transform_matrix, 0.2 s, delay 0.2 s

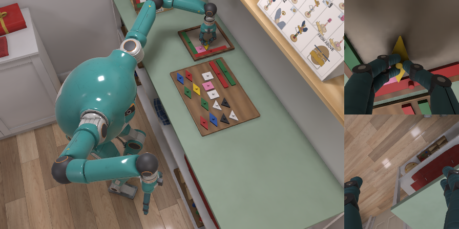R 407 -452 247, 0 0 -100, 0 100 0, 126, tips 0 -75 146, 12 74 147, -12 74 147. L 409 597 40, 0 0 -100, 97 24 0, 2, tips 0 10 145, 12 -10 146, -12 -9 146. Base. Camera 620 -884 1443, -16 54 -82, 96 26 -1
right matrix: -1.000 0.000 0.000 0.407 0.000 1.000 0.000 -0.452 0.000 0.000 -1.000 0.247; gripper: 0.126; thumb: 0.000 -0.075 0.146; index: 0.012 0.074 0.147; middle: -0.012 0.074 0.147
left matrix: -0.244 0.970 -0.001 0.409 0.970 0.244 0.000 0.597 0.000 -0.001 -1.000 0.040; gripper: 0.002; thumb: 0.000 0.010 0.145; index: 0.012 -0.010 0.146; middle: -0.012 -0.009 0.146
base: 0.000 0.000 0.000

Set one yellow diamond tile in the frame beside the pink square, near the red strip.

left matrix: -0.245 0.969 -0.002 0.407 0.970 0.245 -0.001 0.596 0.000 -0.002 -1.000 0.034; gripper: 0.000; thumb: 0.000 0.009 0.145; index: 0.012 -0.009 0.146
